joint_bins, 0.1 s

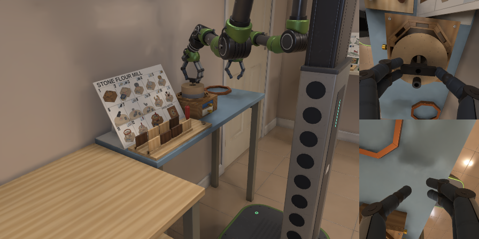R joints 29 -8 102 32 -70 124, 435 -358 962, 0 0 -100, -93 -38 0, 26, tips 0 -22 146, 12 20 147, -12 21 147. L joints -36 13 85 -24 -67 -139, 525 -57 1005, -2 0 -100, 100 2 -2, 53, tips 0 35 145, 12 -35 147, -12 -36 147. Torso joints 834. Base. Camera -346 1155 1387, 58 -72 -38, -79 -61 -3

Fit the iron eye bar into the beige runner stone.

128 128 128 128 128 128 52 128 128 128 128 128 128 128 128 128 128 128 126 128 130 128 77 128 128 128 128 128 128 128 128 128 128 128 128 128
